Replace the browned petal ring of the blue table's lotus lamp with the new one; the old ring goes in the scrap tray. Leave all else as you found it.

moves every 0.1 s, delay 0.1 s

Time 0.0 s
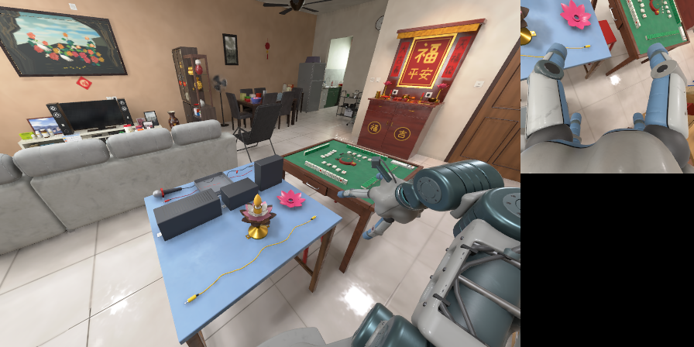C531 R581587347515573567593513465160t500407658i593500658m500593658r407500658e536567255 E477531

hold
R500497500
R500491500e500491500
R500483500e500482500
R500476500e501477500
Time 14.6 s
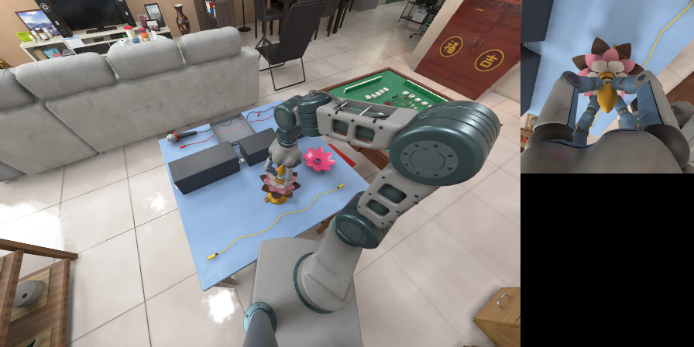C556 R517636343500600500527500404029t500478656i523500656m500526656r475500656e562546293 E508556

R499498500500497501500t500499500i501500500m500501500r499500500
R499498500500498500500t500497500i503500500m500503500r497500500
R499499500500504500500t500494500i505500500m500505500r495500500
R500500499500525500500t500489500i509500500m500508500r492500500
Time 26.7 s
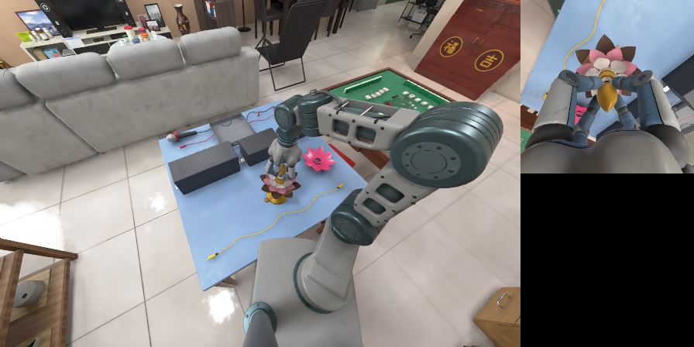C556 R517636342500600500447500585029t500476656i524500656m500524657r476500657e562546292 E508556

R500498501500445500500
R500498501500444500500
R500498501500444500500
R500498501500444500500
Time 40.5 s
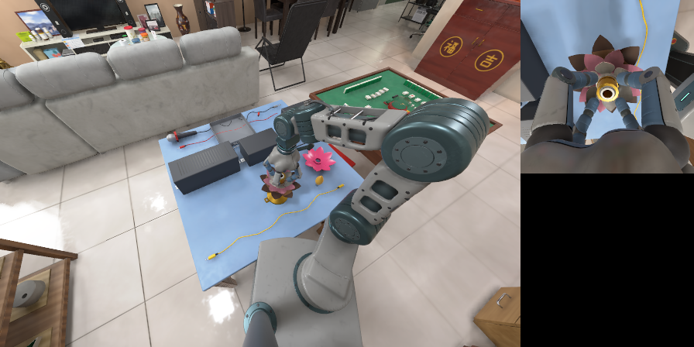C556 R517644342500600500451500413050t500466658i535500657m500535658r465500658e560546294 E508556

R500500500499557500500
R500500500499556500500e501500502
R500500500500556500500
R501500500500557500500
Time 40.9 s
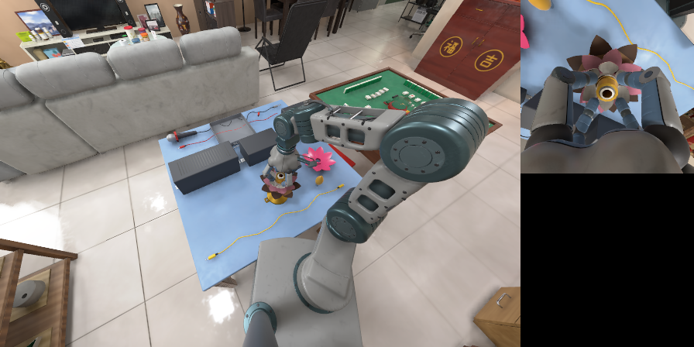C556 R517644342500600500402500478051t500465658i535500657m500535658r465500658e560546294 E508556

R499500500500557500500
R500500500500556500500
R501500500500556500500
R500500500500557500500
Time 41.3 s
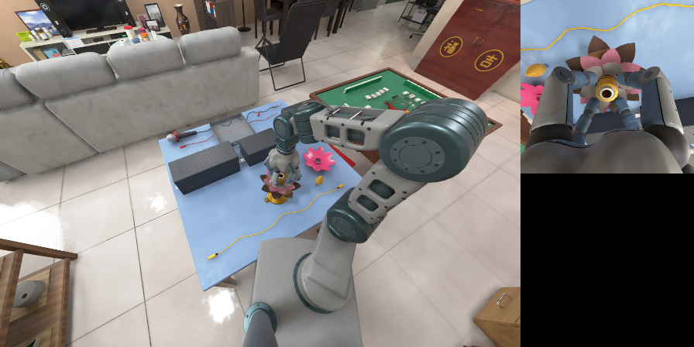C556 R517644342500600500418500558051t500465658i535500657m500535658r465500658e559546294 E508556

R499500500500557500500
R500500500500556500500
R501500500500556500500
R500500500500557500500
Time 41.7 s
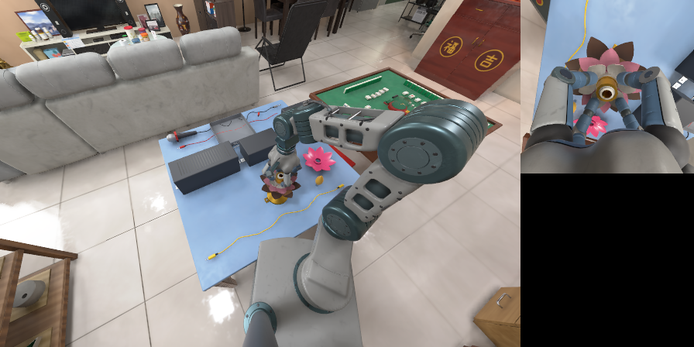C556 R517644342500600500488500599051t500465658i535500657m500535658r465500658e558546293 E508556

R500499500500557500500
R500500500500556500500
R500500500500556500500e500500498
R500500500501556500500
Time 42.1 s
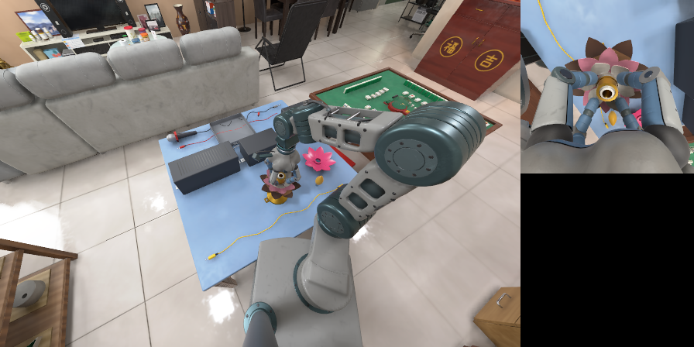C556 R517644342500600500565500576051t500465658i535500657m500535658r465500658e556546292 E508556

R501500500501557500500
R500500500500557500500
R499500500500556500500
R500500500500544500500
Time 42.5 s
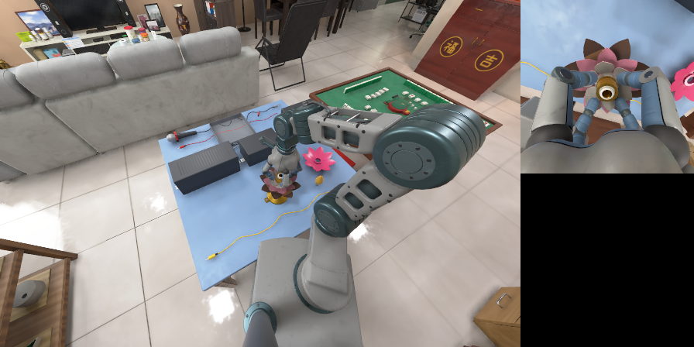C556 R517644342500600500600500502051t500465658i535500657m500535658r465500658e556546291 E508556

R500500499500522500500
hold
hold
hold
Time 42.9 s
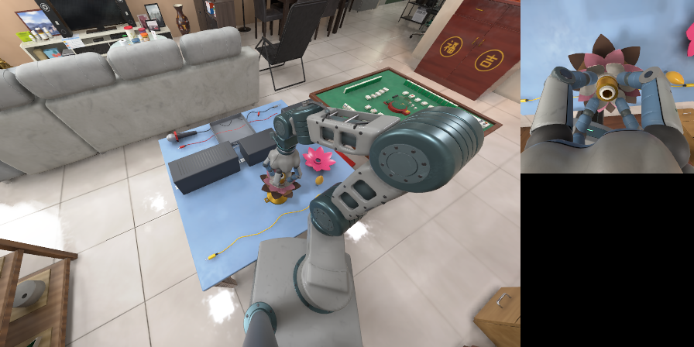C556 R517644342500600500593500463051t500465658i535500657m500535658r465500658e554546290 E508556

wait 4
R500500500500502500500t500512500i489500500m500488500r513500500
R500500500500504500500
Rt500513500i488500500m500487500r513500500
R500500500500497500500t500501499i498500500m500497499r503500499
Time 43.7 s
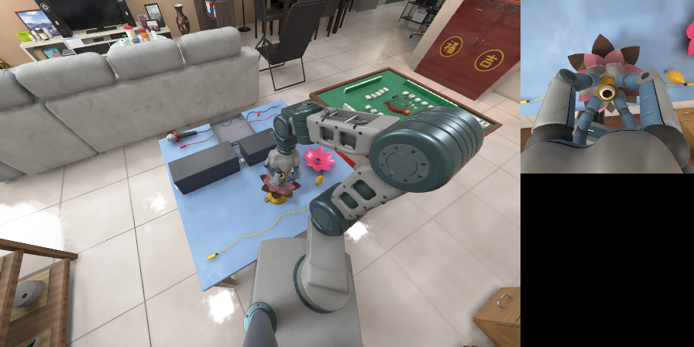C556 R517644342500600500592500460036t500473658i528500657m500528658r473500658e554546290 E508556

R500500500500477500500t500506496i492500496m500490495r509500495
R500501500500457500500t500512494i483500492m500482491r518500491
R500500500500446500500t500517492i477500488m500476487r524500487
R500499500500444500500t500516493r523500488
